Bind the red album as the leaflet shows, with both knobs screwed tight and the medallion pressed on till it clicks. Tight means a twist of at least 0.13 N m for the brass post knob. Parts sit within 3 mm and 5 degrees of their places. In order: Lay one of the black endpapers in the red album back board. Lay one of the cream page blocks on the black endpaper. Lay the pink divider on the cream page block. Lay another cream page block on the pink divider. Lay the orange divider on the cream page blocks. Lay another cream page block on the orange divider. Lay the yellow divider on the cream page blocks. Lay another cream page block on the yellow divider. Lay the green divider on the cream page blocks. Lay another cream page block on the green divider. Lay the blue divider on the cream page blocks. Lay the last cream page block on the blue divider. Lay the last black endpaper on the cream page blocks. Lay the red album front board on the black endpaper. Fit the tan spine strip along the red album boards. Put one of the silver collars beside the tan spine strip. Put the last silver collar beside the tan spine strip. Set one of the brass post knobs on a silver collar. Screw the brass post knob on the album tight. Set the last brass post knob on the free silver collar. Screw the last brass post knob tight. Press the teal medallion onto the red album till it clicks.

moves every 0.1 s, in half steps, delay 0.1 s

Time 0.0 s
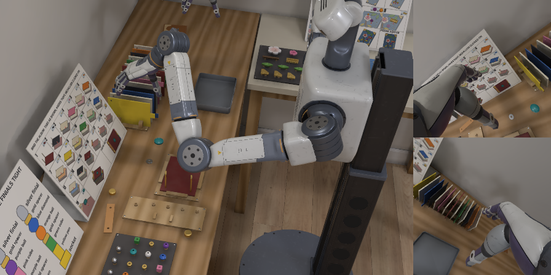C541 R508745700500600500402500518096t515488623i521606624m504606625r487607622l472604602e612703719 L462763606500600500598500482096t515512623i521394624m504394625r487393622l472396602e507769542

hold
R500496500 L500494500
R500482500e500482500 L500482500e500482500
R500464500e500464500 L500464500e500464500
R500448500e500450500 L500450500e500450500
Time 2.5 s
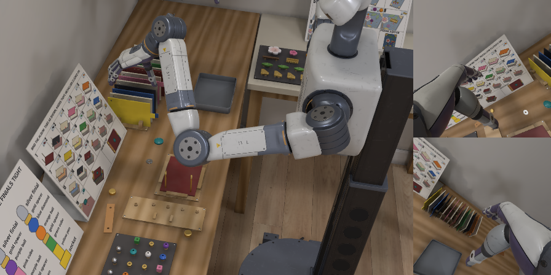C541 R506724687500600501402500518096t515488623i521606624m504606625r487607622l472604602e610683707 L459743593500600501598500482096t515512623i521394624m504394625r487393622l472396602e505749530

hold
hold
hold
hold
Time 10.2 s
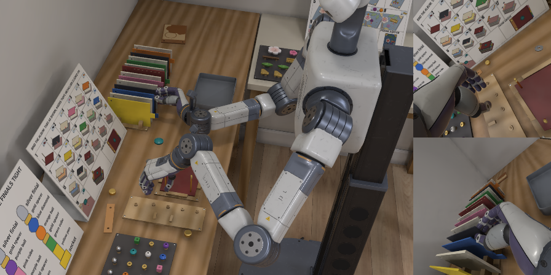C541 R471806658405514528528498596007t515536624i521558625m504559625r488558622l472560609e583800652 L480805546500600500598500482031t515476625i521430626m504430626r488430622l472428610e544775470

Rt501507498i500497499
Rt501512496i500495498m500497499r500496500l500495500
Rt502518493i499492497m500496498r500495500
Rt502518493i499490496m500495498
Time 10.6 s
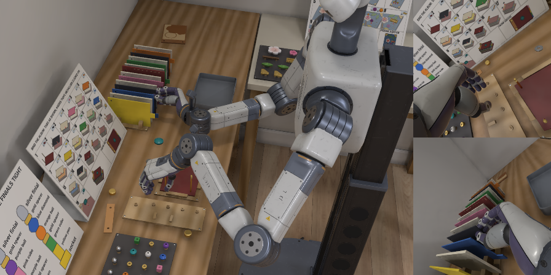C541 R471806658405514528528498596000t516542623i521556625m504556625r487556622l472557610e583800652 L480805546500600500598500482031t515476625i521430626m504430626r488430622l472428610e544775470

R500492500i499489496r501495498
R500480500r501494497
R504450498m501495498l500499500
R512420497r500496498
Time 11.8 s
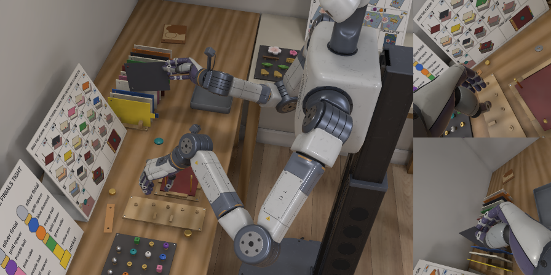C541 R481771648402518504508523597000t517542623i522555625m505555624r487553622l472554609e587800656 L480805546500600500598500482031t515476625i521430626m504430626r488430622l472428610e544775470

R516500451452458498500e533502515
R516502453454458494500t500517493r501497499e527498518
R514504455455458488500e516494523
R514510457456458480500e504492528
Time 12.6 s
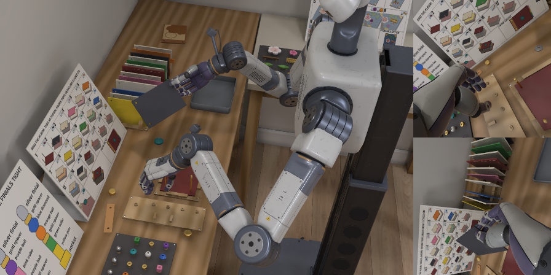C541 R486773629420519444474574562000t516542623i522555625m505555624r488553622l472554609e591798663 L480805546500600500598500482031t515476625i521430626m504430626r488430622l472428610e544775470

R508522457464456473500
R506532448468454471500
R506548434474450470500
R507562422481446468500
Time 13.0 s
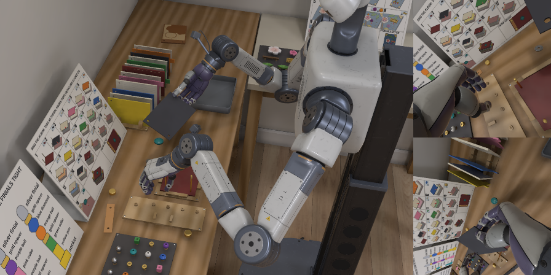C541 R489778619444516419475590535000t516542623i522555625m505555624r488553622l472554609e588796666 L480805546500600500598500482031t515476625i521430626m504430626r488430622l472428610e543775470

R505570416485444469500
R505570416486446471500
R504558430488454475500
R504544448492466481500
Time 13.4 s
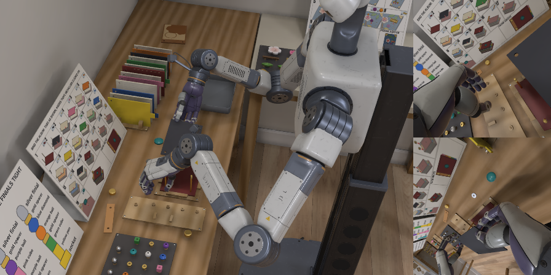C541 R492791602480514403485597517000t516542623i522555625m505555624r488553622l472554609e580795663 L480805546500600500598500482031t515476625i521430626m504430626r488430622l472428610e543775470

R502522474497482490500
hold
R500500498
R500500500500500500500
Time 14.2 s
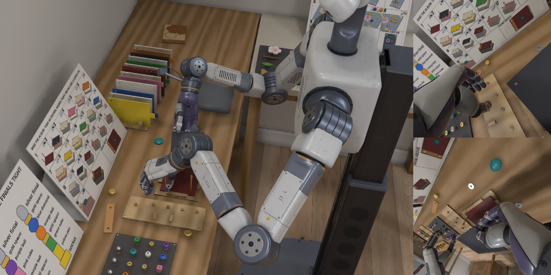C541 R492795597490512401490599513000t516542623i521555625m505555625r488553622l472554609e575795660 L480805546500600500598500482031t515476625i521430626m504430626r488430622l472428610e544775470

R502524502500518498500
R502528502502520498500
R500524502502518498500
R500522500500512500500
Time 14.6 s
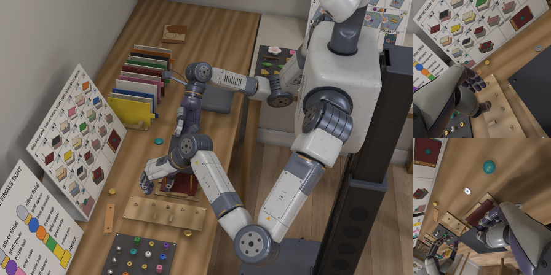C541 R492800598479513403492599515000t516542623i520556625m505555625r488553622l472554609e580797659 L480805546500600500598500482031t515476625i521430626m504430626r488430622l472428610e544775470

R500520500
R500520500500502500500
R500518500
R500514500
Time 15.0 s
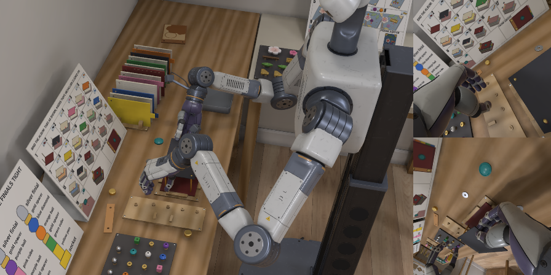C541 R492804598475513404493599515000t516542623i520556625m505555625r488553622l472554609e583798658 L480805546500600500598500482031t515476625i521430626m504430626r488430622l472428610e544775470

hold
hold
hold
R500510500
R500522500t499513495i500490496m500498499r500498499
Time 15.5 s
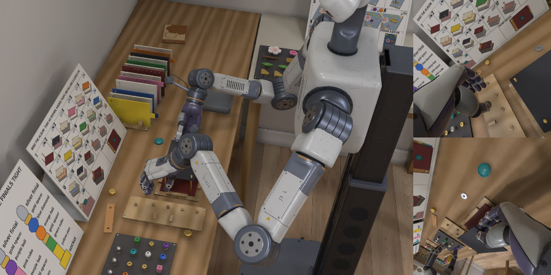C541 R492805598475513404493599515000t516542623i520556625m505555625r488553622l472554609e583798658 L480805546500600500598500482031t515476625i521430626m504430626r488430622l472428610e544775470

R502536498t500504499i500497499m500499500r500499500
R500540500502498498500t500499500i500501500m500501500r500501500l500501500
R498532500507492493500t500499500i500502500m500502500r500502500l500502500
R496520500513486487500t500501500i499500500m500501500r500501500l500501500
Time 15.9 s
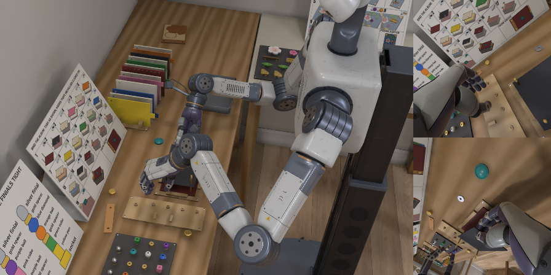C541 R492811598476514404493599516000t516541624i521556625m505555625r487553622l472554609e585799657 L480805546500600500598500482031t515476625i521430626m504430626r488430622l472428610e543775470

R496512498520482482500t500499500i500502500m500502500r500502500l500502500
R496510500524480480500l500502500
R497508508522482482500t500498499r500502499
R500504520515484485500i500499500
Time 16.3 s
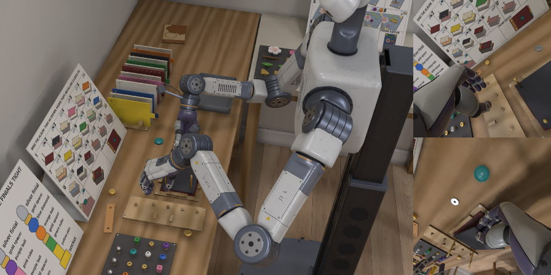C541 R492815598488526404502596526003t516540624i520558625m505558625r487556622l472556609e576796658 L480805546500600500598500482031t515476625i521430626m504430626r488430622l472428610e543775470

R505492539505490492500
R506476553496496500500
R507460563491504509500t500498501i500501500r500503501l500506500
R506450565490510519500t500497501m500501500l500505500
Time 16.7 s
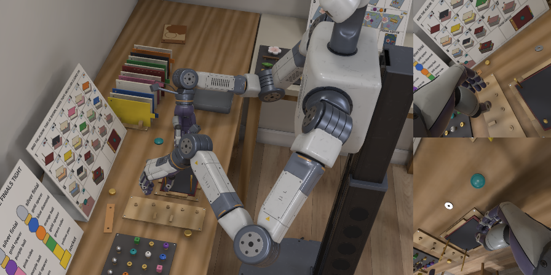C541 R493813606497531405505595531005t516538623i521558625m505558625r487557621l472557609e573792664 L480805546500600500598500482031t515476625i521430626m504430626r488430622l472428610e544775470

R505454555495520534500
R505464541502528546500t499498500r500501500
R505474531507532555500t499498500
R504476528509534557500
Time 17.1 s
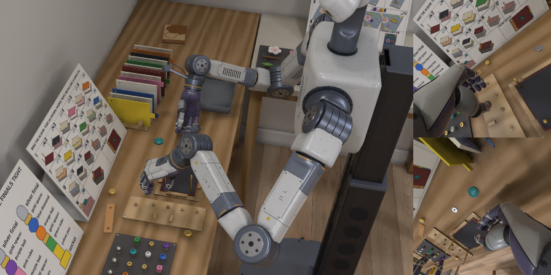C541 R493805615480527406489595529009t515535624i521559625m505559625r487560622l472562609e583794668 L480805546500600500598500482031t515476625i521430626m504430626r488430622l472428610e544775470

R503476530511536555500
R501478530514536551500
R498486528522538544500
R494494528531542535500
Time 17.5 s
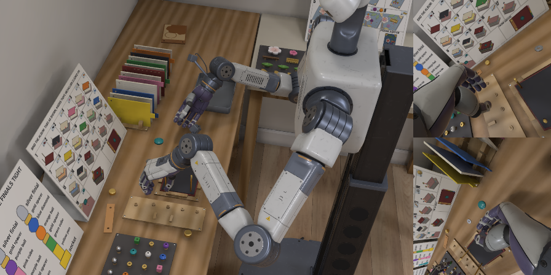C541 R492800621451521416464583542010t515534624i521559625m505559625r487560622l472562609e602798666 L480805546500600500598500482031t515476625i521430626m504430626r488430622l472428610e544775470

R492498525538546527500
R490498525540546524500
R490500525542548522500e520516425
R488504525542548522500e506508454
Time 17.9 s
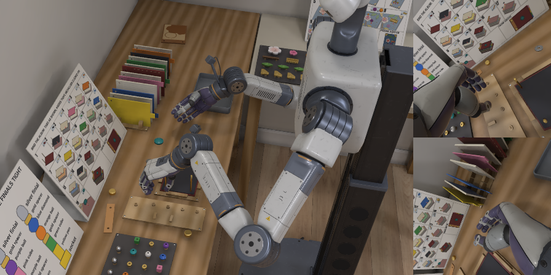C541 R490799627425525439464562570010t515534624i521559625m505559625r487560622l472562609e611802652 L480805546500600500598500482031t515476625i521430626m504430626r488430622l472428610e544775470

R482508523543548518500e486506473
R476512522541548512500e464508475
R472512520542550508500e447508457
R468516519544552504500e439508437
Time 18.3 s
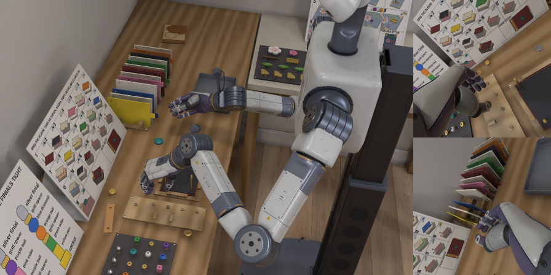C541 R486800634408528474484535592010t515534624i521559625m505559625r487560622l472562609e610804645 L480805546500600500598500482031t515476625i521430626m504430626r488430622l472428610e543775470

R464518521544550500500e430504430
R462518523540548497500e423500441
R464514525532536499500e431496462
R470510524522526500500e448494479
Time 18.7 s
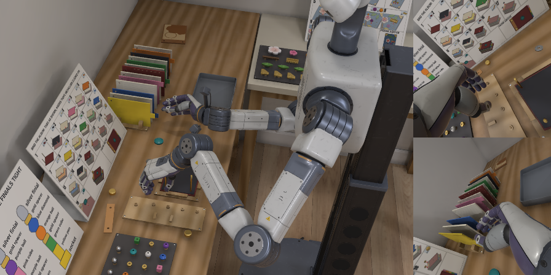C541 R480804640405529513516507598010t515534624i521559625m505559625r487560622l472562609e597805634 L480805546500600500598500482031t515476625i521430626m504430626r488430622l472428610e543775470

R483506517
hold
hold
hold
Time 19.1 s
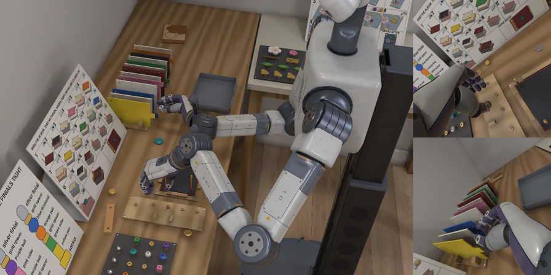C541 R476805644408527527527498596010t515534624i521559625m505559625r487560622l472562609e590804631 L480805546500600500598500482031t515476625i521430626m504430626r488430622l472428610e543775470

hold
R492500501
R482502504
R469502505
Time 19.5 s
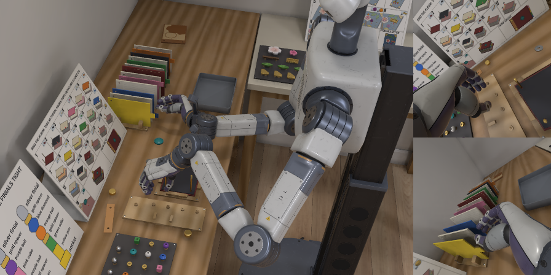C541 R475805644408527527527498596010t515534624i521559625m505559625r487560622l472562609e590804631 L480805546500600500598500482031t515476625i521430626m504430626r488430622l472428610e544775470

R463504507
R467504507
R477502506t500502500i500498500m499498500r500497500l501498500
R488500501t501505499m500499500
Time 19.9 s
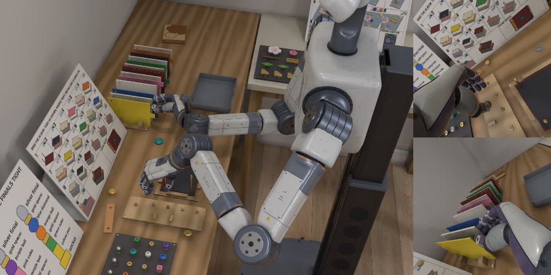C541 R469806645408527527527498596010t515534624i521559625m505559625r487560622l472562609e584803631 L480805546500600500598500482031t515476625i521430626m504430626r488430622l472428610e544775470

R496500500t500502500m500498500r500498500
Rt501506498i500497499l500499500
Rt501514495i500492497m500496498
Rt500501500i500499500m499500500
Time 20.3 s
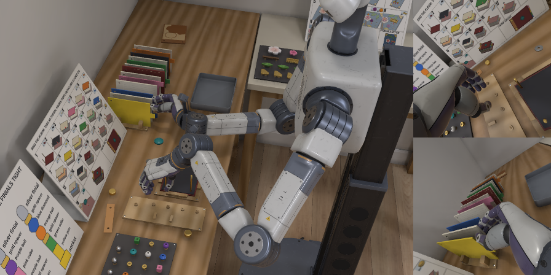C541 R468806645408527527527498596003t515538623i521556625m504557625r487558622l473560609e583802631 L480805546500600500598500482031t515476625i521430626m504430626r488430622l472428610e544775470

Rt500505499i500496499m500498499r500495500l500495500
Rt501512496i500492497m500496499
Rt502517493i499490496m501495498
Rt502519492i499489496m500495498r501495498
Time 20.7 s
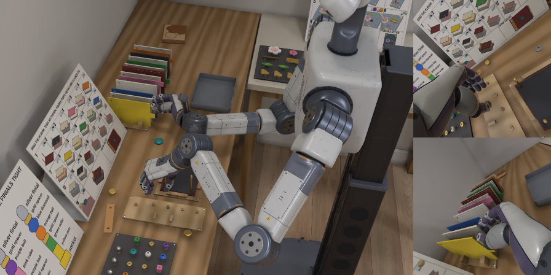C541 R468806645408527527527498596001t515540623i521555625m504556625r487555623l472555610e583802631 L480805546500600500598500482031t515476625i521430626m504430626r488430622l472428610e544775470

R500498500t502520491i499488495m500494497r501494498l500498500
R500492500
R500478498r501495498
R506446499m501494498r501494498e493498515
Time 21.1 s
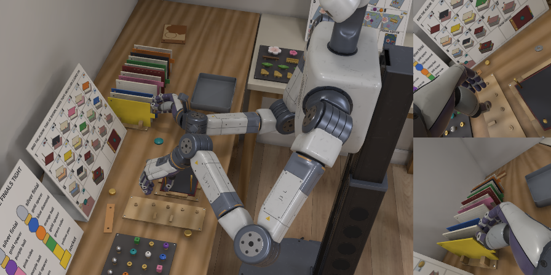C541 R468805645408527527527498596000t515540623i521555625m504555624r487555623l472553609e583802631 L480805546500600500598500482031t515476625i521430626m504430626r488430622l472428610e544775470

R514414495e488496527
R524382496e478492544
R531370495e465486557
R533378491494494499500t501520491i499486494m500496498r500498499e470488550
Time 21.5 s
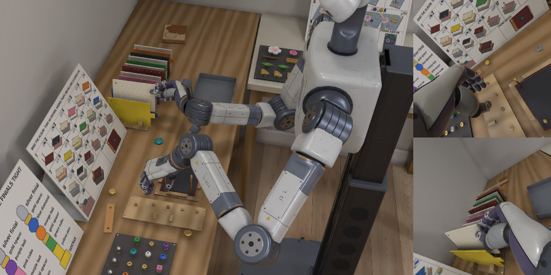C541 R471787644408527527527498596000t516541623i521556625m504554624r488551622l472553609e581802635 L480805546500600500598500482031t515476625i521430626m504430626r488430622l472428610e544775470

R531404485484486501500e483492529
R528442478470474501500e499496532
R524472474460466503500e510494551
R521494470452460502500e521496560
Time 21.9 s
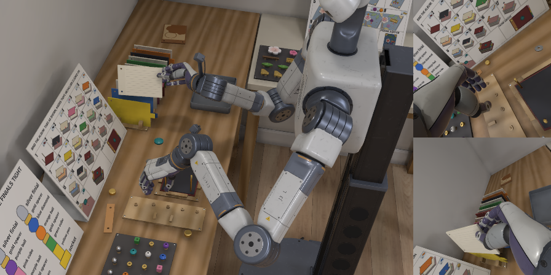C541 R477771640405530512516511598000t516541623i519556625m504554624r487551621l472553609e577800643 L480805546500600500598500482031t515476625i521430626m504430626r488430622l472428610e544775470

R519500469450458502500e532500545
R519502467450456502500e540504529 L500500500
R519502467450458498500e538504523
R517506469453458490500
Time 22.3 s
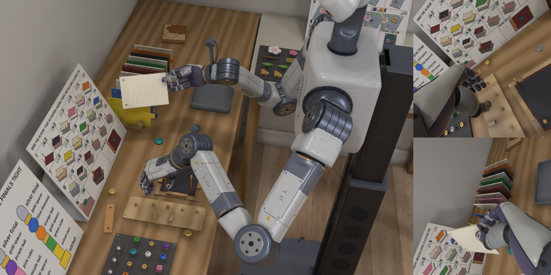C541 R481771633407527475489543589000t516541623i519556625m504554624r487551621l472553609e583800652 L480805546500600500598500482031t515476625i521430626m504430626r488430622l472428610e544775470

R515508471453458482500
R513512471456456476500
R511512471458456474500
R511514471458456472500
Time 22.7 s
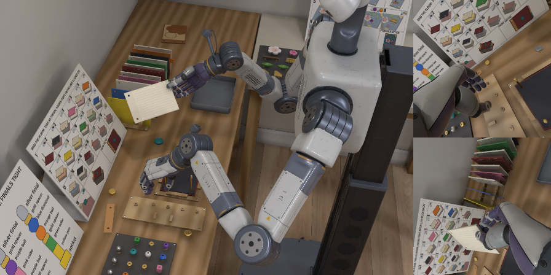C541 R484772625422524443474570566000t516541623i519556625m504554624r487551621l472553609e586800655 L480805546500600500598500482031t515476625i521430626m504430626r488430622l472428610e544775470

R511516471458456472500e484490519
R511522465460454471500
R512530459466452471500t500520491r500499500
R511546447472448470500
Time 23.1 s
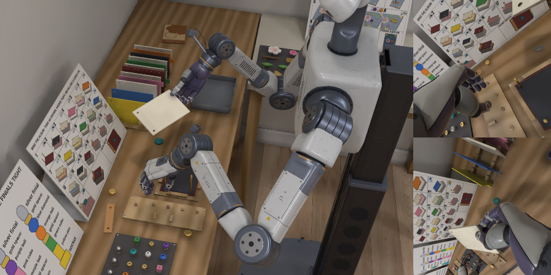C541 R487776618447518417474589536000t516541623i519556625m504554624r487551621l472553609e583798658 L480805546500600500598500482031t515476625i521430626m504430626r488430622l472428610e544775470

R509560437478446470500
R508570428483444468500
R508572428486444471500
R507560438490454475500e454484494
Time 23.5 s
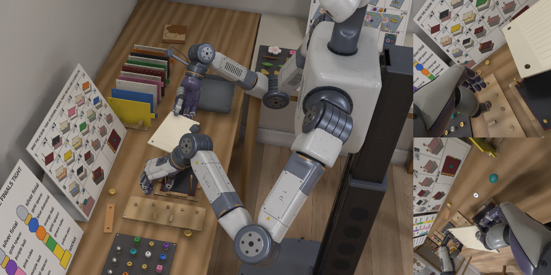C541 R491787605484512402484598514000t516541623i519556625m504554624r487551622l472553609e577796657 L480805546500600500598500482031t515476625i521430626m504430626r488430622l472428610e544775470

R506544456492466481500e465482507
R504524476495482490500e479486512
hold
hold
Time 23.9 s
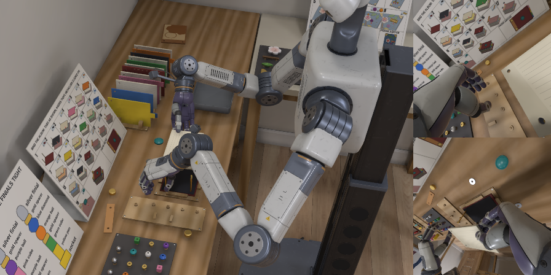C541 R492795597505507400493600507000t516541623i519556625m504554624r487551622l472553609e570793657 L480805546500600500598500482031t515476625i521430626m504430626r488430622l472428610e544775470

R500500500502500500500
Rt499520491
hold
R500504500
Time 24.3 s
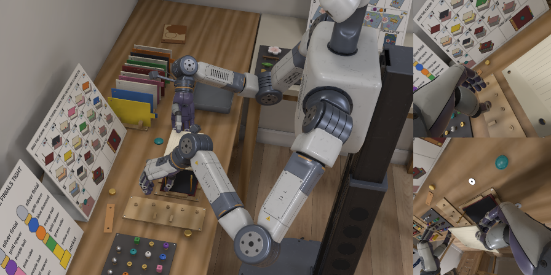C541 R492795597505508400493599508000t516541623i519556625m504554624r487551622l472553609e569793657 L480805546500600500598500482031t515476625i521430626m504430626r488430622l472428610e544775470

R500512500500498504500
R500522500501496506500
R498528502501496510500
R498528502501498510500
